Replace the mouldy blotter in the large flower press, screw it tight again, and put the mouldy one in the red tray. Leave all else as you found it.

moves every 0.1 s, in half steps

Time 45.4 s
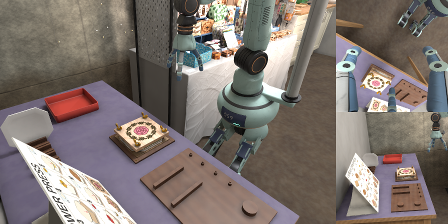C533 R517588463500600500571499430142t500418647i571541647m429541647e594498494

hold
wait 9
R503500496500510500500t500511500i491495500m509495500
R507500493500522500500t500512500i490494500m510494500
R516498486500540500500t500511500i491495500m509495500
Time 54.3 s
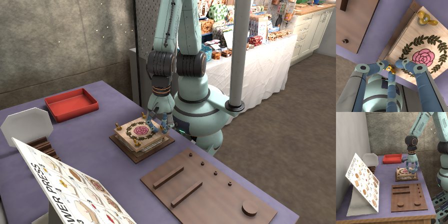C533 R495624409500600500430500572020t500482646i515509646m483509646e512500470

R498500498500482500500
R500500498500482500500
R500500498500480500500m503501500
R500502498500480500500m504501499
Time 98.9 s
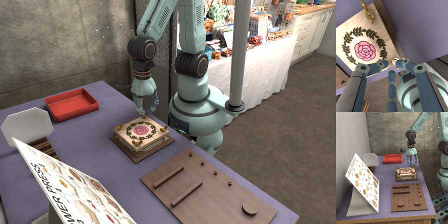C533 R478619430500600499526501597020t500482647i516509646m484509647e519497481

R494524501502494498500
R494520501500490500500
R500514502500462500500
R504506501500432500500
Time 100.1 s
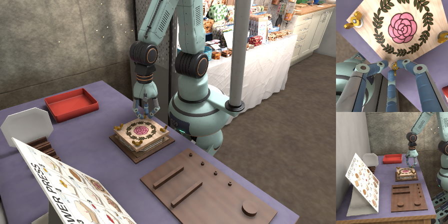C533 R479623432500600500406500533020t500482647i516510647m484508647e517498480

R501500508500384500500i498497499m501503500
R501502508502382500500
R499502508502384500500
R497500508500384498500i498496498
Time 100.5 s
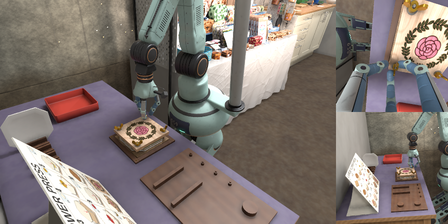C533 R479623434500600500414500450022t500482647i516515648m482504646e518498481

R495500507500382498500i498493498
R493500505502390500500i497490497m502507500
R496500501502416500500i498492498m502505500
R498500502500444500500i499493498
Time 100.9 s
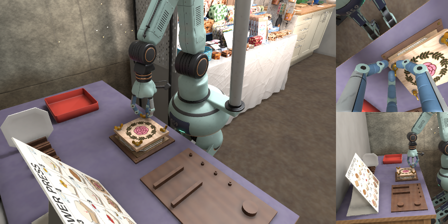C533 R478624435500600500467500406020t500482647i515509646m484510647e518498480

R498500502500458500500
R498500502500460500500m502503500
R496500499500462500500i499497499m502501499
R496500499500456500500
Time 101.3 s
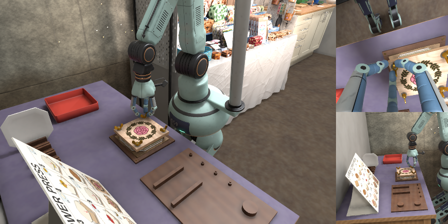C533 R478624435500600500496500400020t500482647i516506646m485511647e518498480

R496500499500430500500i499499500
R494500499500402500500m502500500
R492498497502390500500i499500500
R493498495502382500500i499500500
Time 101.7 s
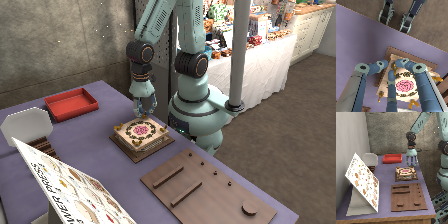C533 R476623434500600500563500422021t500482647i517509647m483508647e518498479

R495500493500382500500i499500499m503501499
R497502494500384500500i497497499
R499502492500382500500
R501500492500388500500i497494498m504506500
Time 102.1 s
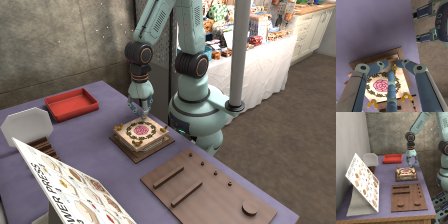C533 R475623433500600500600500497019t500482647i516508647m484508646e516498478

R501498494500414500500m504505500
R501500496500444500500m503505500
R500500498500460500500
R502500498500462500500i499499500
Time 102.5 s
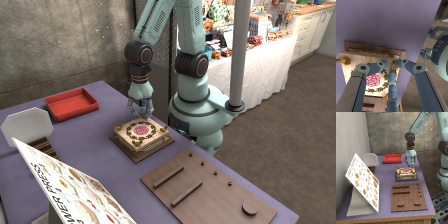C533 R475623432500600500592500539019t500482647i515507646m485510647e516498478

R502500498500462500500i499500500
R502500498500464500500
R502500500500478500500i499501500
Rm501502500
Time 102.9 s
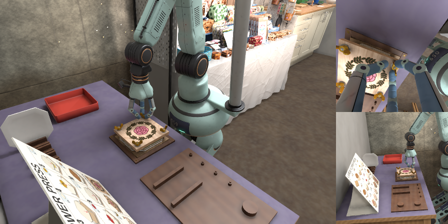C533 R476623431500600500582500557019t500482647i515508646m485510646e516498478

Ri500501500
R500500500i501501500
R500500500500504500500
R500500502498530500500
R499498504498562500500m500502500
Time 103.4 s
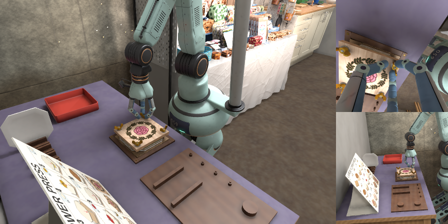C533 R476623431500600500587500549019t500482647i515508646m486510646e516498478

R497488504500586500500m500501500
R498480502500602500500m499499500
R500476500500608502500m499498500
R500478500500610500500
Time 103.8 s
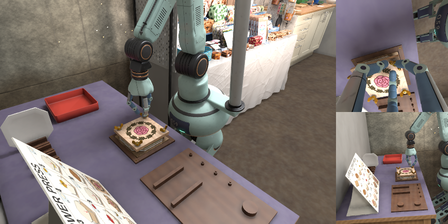C533 R475620432500600500598500479020t500482647i515509646m485510646e518498480

R498486498500610500500
R495496495500610500500
R491500491500610500500
R489500488500610500500
